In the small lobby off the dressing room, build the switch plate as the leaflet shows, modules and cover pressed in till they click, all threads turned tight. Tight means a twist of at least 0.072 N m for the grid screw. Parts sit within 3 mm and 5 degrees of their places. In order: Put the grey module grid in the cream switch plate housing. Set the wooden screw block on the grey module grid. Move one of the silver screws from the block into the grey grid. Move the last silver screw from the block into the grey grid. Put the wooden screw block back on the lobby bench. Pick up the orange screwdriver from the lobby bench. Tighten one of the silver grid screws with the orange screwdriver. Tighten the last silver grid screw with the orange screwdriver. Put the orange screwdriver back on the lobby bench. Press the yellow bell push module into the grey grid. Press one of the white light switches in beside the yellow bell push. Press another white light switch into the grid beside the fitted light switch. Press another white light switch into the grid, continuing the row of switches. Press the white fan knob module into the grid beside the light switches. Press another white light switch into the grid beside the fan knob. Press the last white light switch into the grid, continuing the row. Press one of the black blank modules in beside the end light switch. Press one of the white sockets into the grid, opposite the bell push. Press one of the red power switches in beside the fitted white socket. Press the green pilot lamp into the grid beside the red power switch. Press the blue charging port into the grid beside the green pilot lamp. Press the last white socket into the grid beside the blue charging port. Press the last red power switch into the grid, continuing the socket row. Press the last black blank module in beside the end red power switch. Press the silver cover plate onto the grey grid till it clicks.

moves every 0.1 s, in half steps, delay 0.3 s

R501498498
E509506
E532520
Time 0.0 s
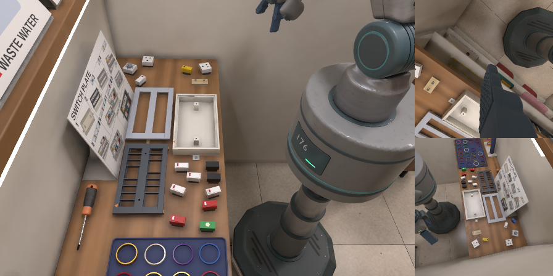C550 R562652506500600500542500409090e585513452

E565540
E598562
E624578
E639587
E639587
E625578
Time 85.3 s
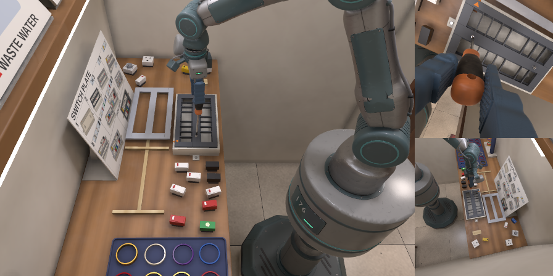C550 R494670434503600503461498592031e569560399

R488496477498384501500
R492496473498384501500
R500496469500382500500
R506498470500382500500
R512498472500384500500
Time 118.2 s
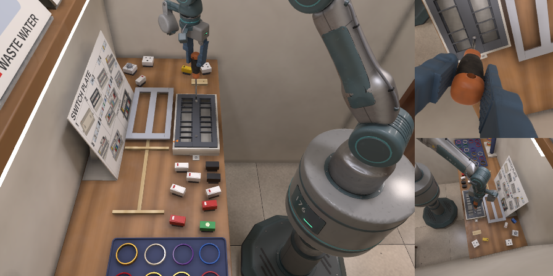C550 R488668475501600505407499536031e561572419

R510496475498382500500
R515496478500384500500
R519496479500384500500
R523496483500382500500
R526496489500382500500
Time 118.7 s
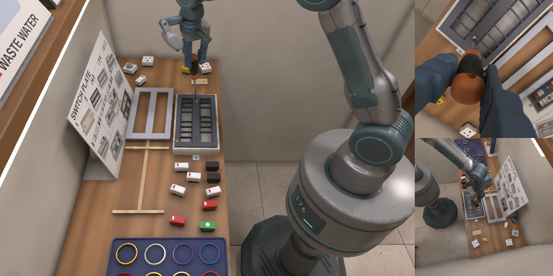C550 R488668469496600503423499436031e564569416

R527498493500382500500
R528498499500382498500
R528496505500382498500
R527496508500384500500
R524496514500384500500
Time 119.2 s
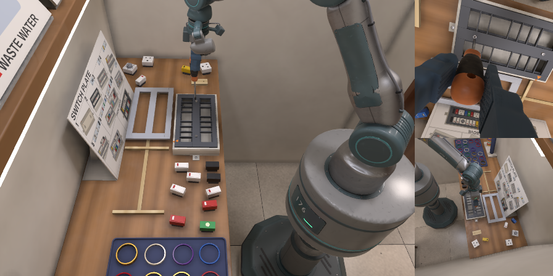C550 R494668466495600498520499402031e567566415

R521498516500390500500
R513504511501430502500
R506510504503472501500
R504508499
hold
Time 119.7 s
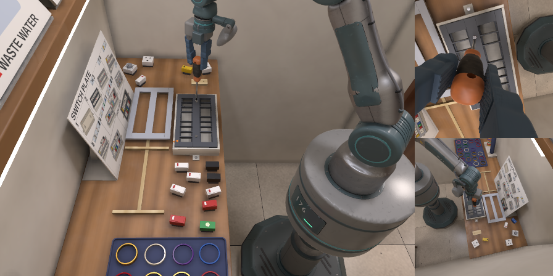C550 R499669469499600494594499465031e568567418

hold
R496504493499548498500
R489504485500596500500
R483502481500618500500
R481502484498618501500
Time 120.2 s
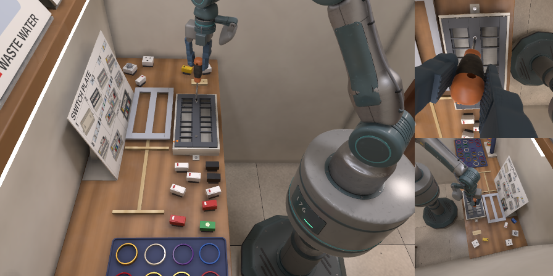C550 R499669469499600495594500467031e568567417

R478502492499618502500
R477502496498618503500
R477502501499620504500
R479502506500620504500
R481500511500618502500
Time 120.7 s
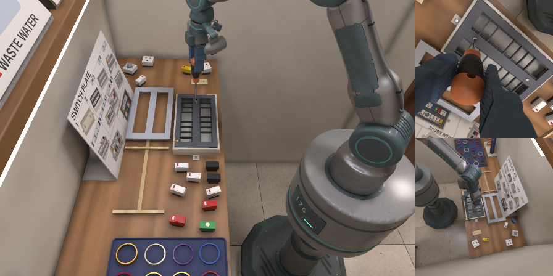C550 R494670466497600499519500402031e566567415

R484500514501618502500
R489500519500618504500
R493500521501618504500
R498500525502618504500
R502500524501618503500
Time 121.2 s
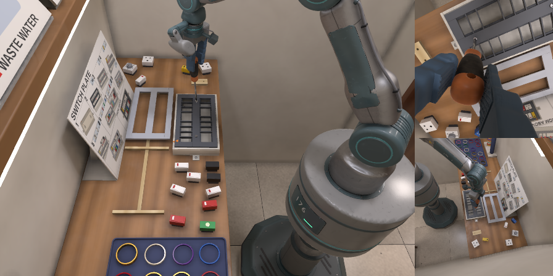C550 R489670469498600503422500437031e562570416

R509500524502618502500
R513500521502618502500
R518500518503620503500
R522500515504620503500
R525500510503618500500
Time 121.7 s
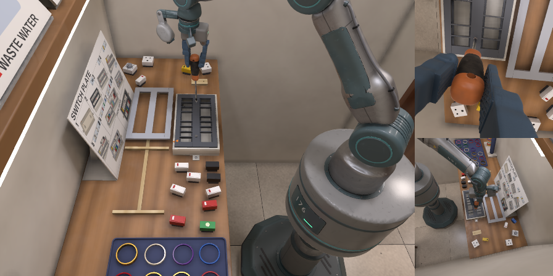C550 R489670475502600504407500538031e560574420

R525500506503618500500
R526500501503618499500
R527498498502610500500
R518492496502572500500
R508486498502520500500
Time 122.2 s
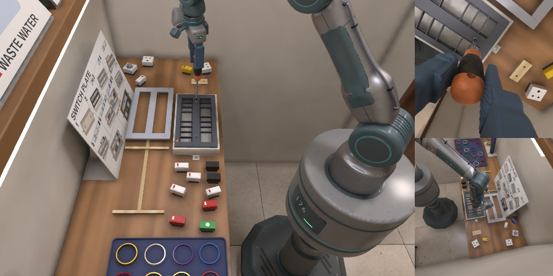C550 R494670478505600501489500599031e561574422

R494486502504456499500
R484490501502408499500
R478494500500388500500
R478496497500384500500
R482498491500384502500
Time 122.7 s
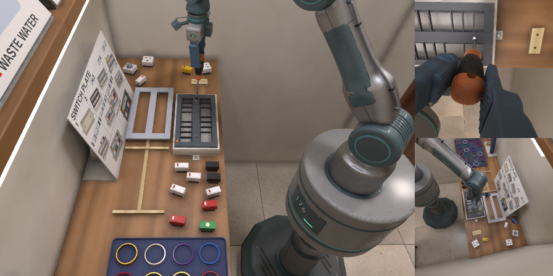C550 R495669478505600501508499600031e562573421

R483496485499382502500
R486496482499382502500
R489496478500384500500
R494496476500384500500
R499496473500382500500
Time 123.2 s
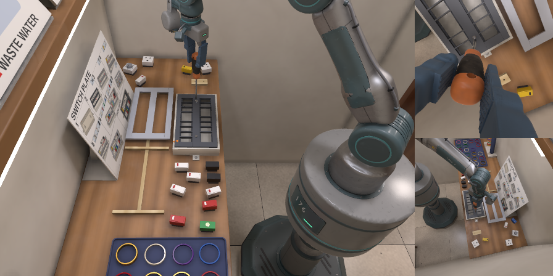C550 R489669476501600505417498555031e561573419

R505496474498382500500
R510496475498384500500
R515496478500384500500
R521496480500382500500
R523498483499382499500
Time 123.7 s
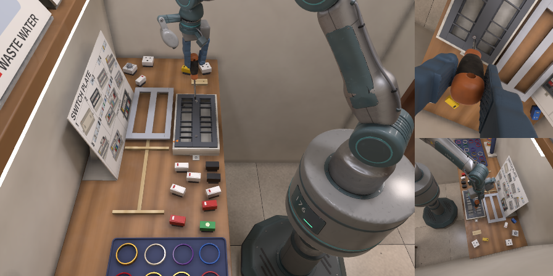C550 R488669470496600504411498454031e563569416

R524496490500382500500
R528498495500382500500
R528496499500382500500
R528496505500384498500
R525496508503384499500
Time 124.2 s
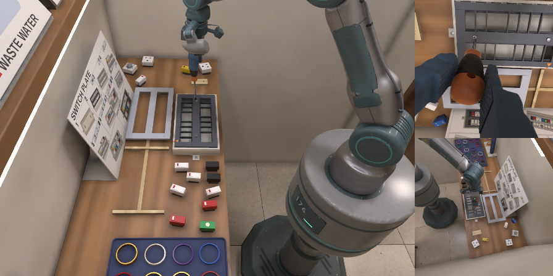C550 R493669466494600499498498400031e567566415

R523498513502382501500
R519498515500390500500
R513504511500430500500
R506510504
R504508499502496499500
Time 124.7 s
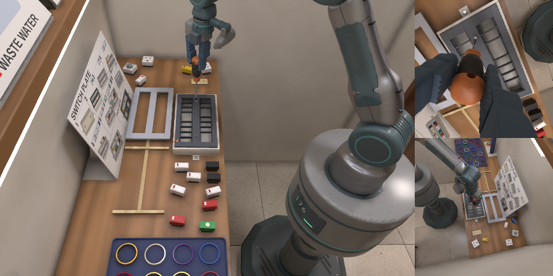C550 R499669469498600495587499450031e568567417

hold
R502506499500500500500
R503506501500500500500
R502506499
R501506497502508499500
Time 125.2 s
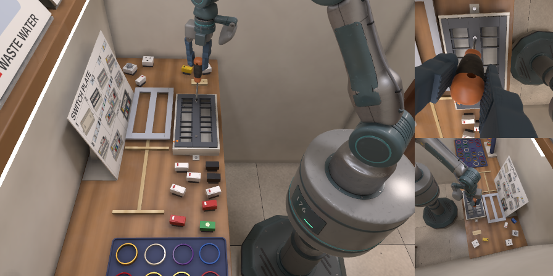C550 R499669470499600495595499469031e567567418

R495506491502548499500
R489506485502592499500
R484506485500616500500
R481506487501620502500
R480506493500620503500
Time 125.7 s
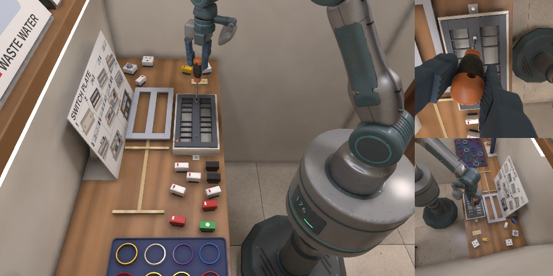C550 R498669469499600495586499449031e567567417

R479506497501618503500
R478506504501618502500
R479506506500620502500
R481506512500620502500
R486506516501620502500
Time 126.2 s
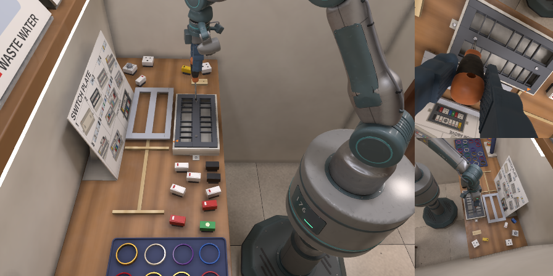C550 R493669467496600499498499400031e565568415

R490506518501620502500
R494506520503620503500
R499506521503620502500
R504506523501620503500
R509506522502618502500
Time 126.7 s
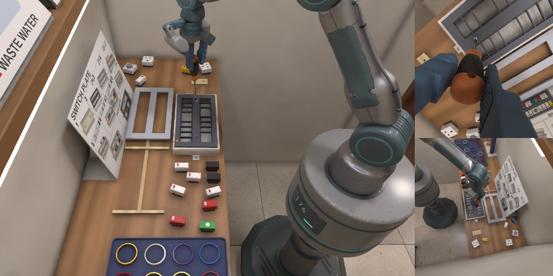C550 R488670471498600503411500455031e561571417

R513506521502618502500
R517506516502620501500
R521506514503620501500
R523506509504620502500
R526506505504620501500
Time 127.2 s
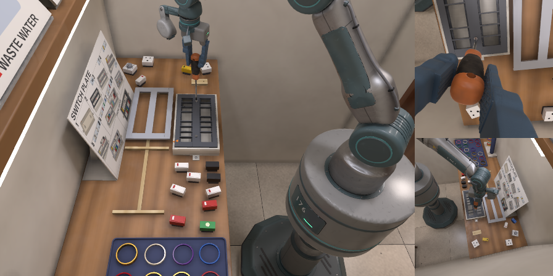C550 R489670476502600504417500556031e560574421

R527506499502620501500
R526504496502612500500
R516498496502572500500
R506492497502522500500
R494490500502460499500
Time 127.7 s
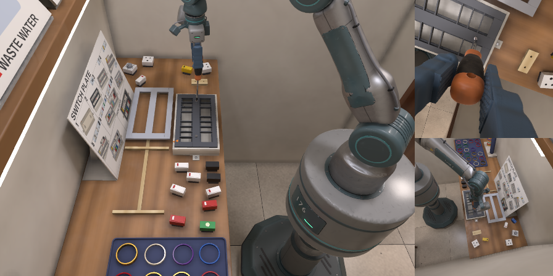C550 R495670478504600500509500600031e562573422

R486490502502410499500
R482494499500388500500
R480496498500384500500
R481498491500382502500
R483498485499382502500
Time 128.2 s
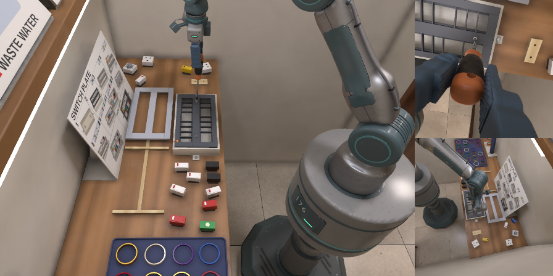C550 R494669478505600502487498599031e561573421

R486496482499384502500
R491496479500384500500
R495496478500382500500
R499496475500382500500
R505496476498382500500
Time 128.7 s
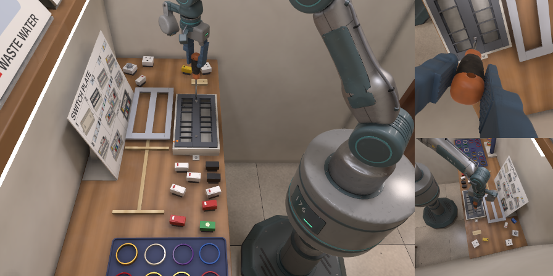C550 R489669475500600505407498537031e561572418

R510496477498384500500
R514496480500384500500
R518496481500382500500
R522496482500382500500
R523496488500382500500
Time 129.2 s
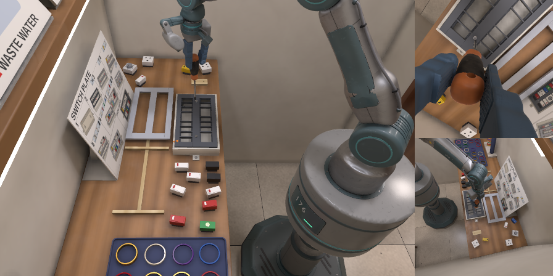C550 R489669470495600503423498436031e564568416

R526498495499382498500
R526498501500382498500
R526496504500384500500
R525496508502384501500
R524496511502382501500
